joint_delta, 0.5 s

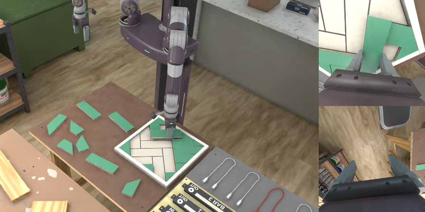R joints 39 15 20 126 0 18 -39, 281 -368 215, 0 -1 -100, 0 100 -1, 94. L joints 44 35 53 78 -1 13 99, 311 432 43, 0 0 -100, -61 -79 0, 51. Torso joints 819. Base. Camera 1296 1315 1382, -54 -52 -66, -73 68 6

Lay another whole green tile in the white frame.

L504514499490502497494494 B500500500
